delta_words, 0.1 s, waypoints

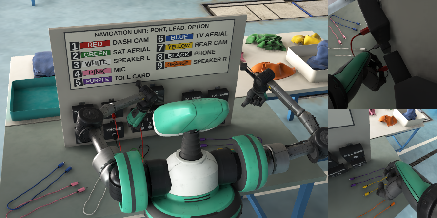R 387 1008 1493, -42 91 0, 56 25 79, 12, tips 17 28 106, 18 66 107, 6 43 75, -10 40 66, -21 39 60. L -74 1146 1519, 31 87 37, 87 -42 25, 0, tips 16 -37 104, 18 -58 108, 7 -45 63, -10 -44 55, -22 -41 51. Base. Camera 1272, 2 57 82, 100 -3 0

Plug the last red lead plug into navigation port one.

R left 1 down 1 away 2 tipaway 0 close 1t500499500i499500500m500500499r500501500l500500500 L away 6 tipaway 0t506483491i505520487m500500500r500500500l501500499 B500500499
